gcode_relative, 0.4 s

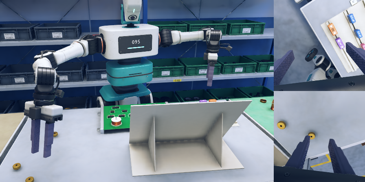R 603 -545 927, 22 -21 -95, 75 66 3, 46. L 330 390 957, 0 0 -100, 80 -60 0, 128. Base. Camera 1311 -487 1423, -85 36 -40, 39 92 0

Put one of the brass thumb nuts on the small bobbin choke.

T1 G91 G1 X12.4 Y-44.5 Z-49.4 A-5.9 B-3.0 C3.3 S46.0
